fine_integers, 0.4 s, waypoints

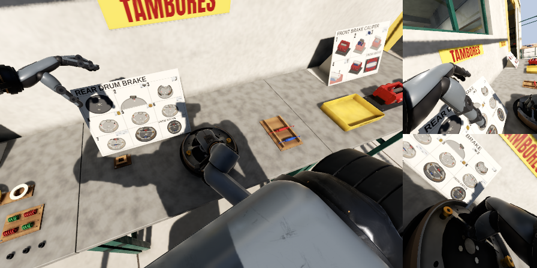R 451 -246 63, 30 -8 -95, 94 -13 31, 5, tips 17 37 123, 25 59 125, 6 58 124, -13 42 57. L 639 36 369, -12 -62 -78, -60 67 -44, 96, tips 17 13 122, 29 -106 123, 6 -107 125, -18 -107 121. Camera 113 -38 683, 51 -31 -81, -52 -85 0
45113,-24593,6334,21644,18788,2505,517,1690,3695,12337,2458,5904,12463,560,5820,12426,-1348,4219,5714,63899,3617,36863,8013,-25698,8376,9600,1692,1270,12194,2906,-10599,12348,560,-10690,12459,-1799,-10700,12100

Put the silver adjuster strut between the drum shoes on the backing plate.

45119,-24586,6332,21640,18788,2499,979,1696,3527,12366,2464,6179,12449,560,6092,12426,-1325,4140,5756,63905,3604,36861,8013,-25698,8376,9600,1684,1261,12196,2905,-10594,12350,560,-10686,12460,-1800,-10704,12098
